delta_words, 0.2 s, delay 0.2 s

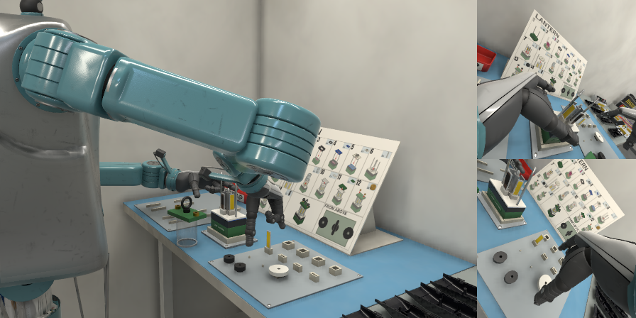R 63 365 947, 5 100 -1, 64 -3 76, 72, tips 15 -13 123, 15 106 124, 6 44 74. L -57 348 1205, 52 17 -84, -85 0 -53, 71, tips 15 12 123, 16 -103 124, 6 -43 74. Base. Camera 455, 0 21 98, 100 -1 0

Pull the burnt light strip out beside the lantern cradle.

R left 18 up 26 away 27 ccw 13 tipright 2 close 25t500518502i500485501m500500500 L right 5 down 8 near 8 tipaway 6 tipleft 3 close 23t500484501i499515501m500500501
